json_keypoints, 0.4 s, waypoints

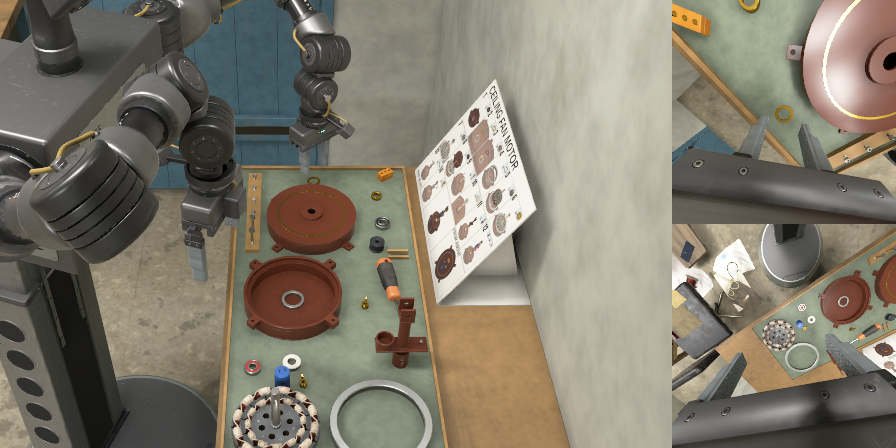R 360 -141 405, 0 0 -100, 0 100 0, 110. L 310 483 64, 0 0 -100, -51 -86 0, 43. Base. Camera 761 -950 1294, -19 70 -69, 95 30 4
{"right": {"points": [359.9, -141.5, 525.4, 359.8, -206.5, 405.4, 359.8, -76.5, 405.4]}, "left": {"points": [310.1, 482.4, 184.4, 294.0, 455.6, 64.3, 326.1, 510.0, 64.5]}, "base": [0.0, 0.0, 0.000]}

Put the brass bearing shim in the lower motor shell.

{"right": {"points": [360.0, -141.4, 525.4, 360.0, -206.4, 405.3, 360.0, -76.4, 405.4]}, "left": {"points": [309.5, 481.0, 143.8, 288.9, 457.3, 23.7, 329.7, 505.4, 23.8]}}
